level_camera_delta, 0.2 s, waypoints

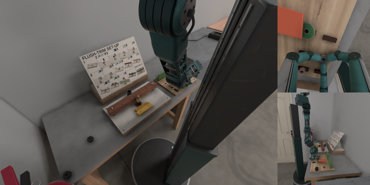R 299 704 718, 0 100 0, 41 0 -91, 18, tips 0 -17 136, 15 8 135, -15 9 136. Base. Camera 709, -3 72 69, 100 5 0

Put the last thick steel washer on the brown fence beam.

R500498500500500500485t500502499i498498499m503498498 B500500500
